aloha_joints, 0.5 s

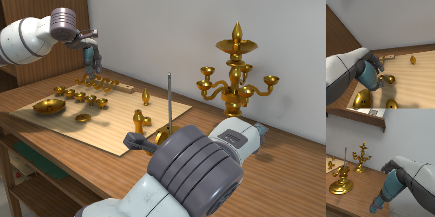R joints 28 44 34 112 85 -79 -9, 603 -498 278, 29 43 -86, 88 23 41, 119, tips 21 -14 152, 30 130 154, 6 130 155. L joints 61 53 -33 119 23 -110 85, 689 387 178, 12 2 -99, -59 -80 -9, 26, tips 22 -34 153, 34 -81 154, 9 -81 154. Torso joints 470. Base. Camera 236 -939 664, 44 79 -42, 86 -50 -3
[1.073, 0.923, -0.571, 2.085, 0.406, -1.917, 1.486, 0.22, 0.022, -0.034, 0.153, 0.034, -0.081, 0.154, 0.009, -0.081, 0.154, 0.486, 0.776, 0.601, 1.959, 1.481, -1.371, -0.156, 1.00, 0.021, -0.014, 0.152, 0.030, 0.130, 0.154, 0.006, 0.130, 0.155, 0.470, 0.000, 0.000, 0.000]

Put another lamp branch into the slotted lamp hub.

[1.071, 0.924, -0.491, 1.773, 0.329, -1.955, 1.686, 0.22, 0.022, -0.034, 0.153, 0.034, -0.081, 0.154, 0.009, -0.081, 0.154, 0.486, 0.776, 0.600, 1.958, 1.480, -1.372, -0.156, 1.00, 0.021, -0.014, 0.152, 0.030, 0.130, 0.154, 0.006, 0.130, 0.155, 0.469, 0.000, 0.000, 0.000]
